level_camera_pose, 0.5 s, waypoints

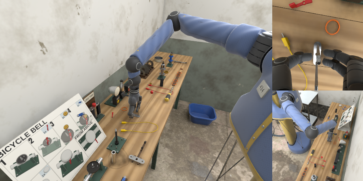R -2 720 836, 0 100 2, 32 -2 95, 29, tips 0 -26 158, 15 25 160, -15 25 160. Base. Camera 736, 1 54 84, 100 -2 0
R500680459500600502532498595029t500500500i500500500m500500500 B500500500

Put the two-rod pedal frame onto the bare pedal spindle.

R499684459500600502532499595029
